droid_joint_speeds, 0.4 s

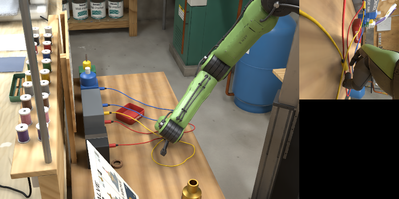R joints -12 30 64 -105 86, 84 -476 13, -71 22 -67, -34 -94 5, 13, tips 18 28 107, 17 67 108, 7 44 74, -10 40 66. Torso joints 857. Base. Camera 1244 -41 949, -77 -36 -53, -44 90 2

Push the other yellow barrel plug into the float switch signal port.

[0.08, -0.01, -0.13, 0.07, -0.01, 0.87, 0.000, 0.000, 0.000, 0.000, 0.000, 0.000, 0.000, 0.000, 0.000, 0.000, 0.000, 0.000, 0.000, 0.000, 0.000, 0.000]
